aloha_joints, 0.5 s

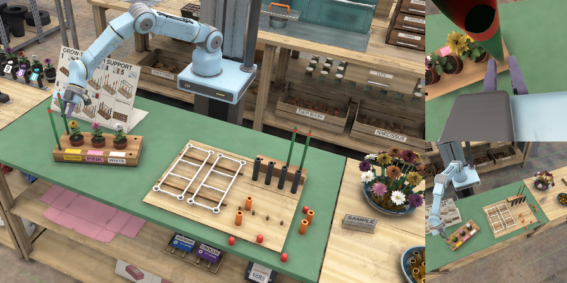R joints 25 59 -14 74 75 43 -117, 733 -318 141, 73 10 -68, 14 -99 1, 19. Torso joints 572. Base. Camera 1697 683 1064, -73 -28 -63, -40 92 5
[0.432, 1.032, -0.244, 1.296, 1.318, 0.745, -2.042, 0.27, 0.572, 0.000, 0.000, 0.000]

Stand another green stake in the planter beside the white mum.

[0.385, 0.832, -0.238, 1.563, 1.386, 0.727, -2.158, 0.36, 0.571, 0.000, 0.000, 0.000]
